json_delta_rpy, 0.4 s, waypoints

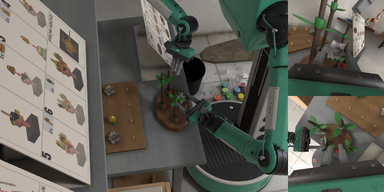R 365 -5 248, 29 23 -93, 60 -80 -1, 14. L 353 69 127, 43 -90 -7, -88 -44 18, 53. Camera 728 1007 1467, -13 -60 -79, -96 27 -5

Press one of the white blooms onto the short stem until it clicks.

{"right": {"position": {"x": 84.7, "y": -50.9, "z": 4.3}, "rotation": {"roll": -0.7, "pitch": 1.1, "yaw": -15.5}, "grip": 0.40}, "left": {"position": {"x": 0.2, "y": -0.3, "z": 0.0}, "rotation": {"roll": 0.1, "pitch": -0.1, "yaw": 0.0}, "grip": 0.43}}
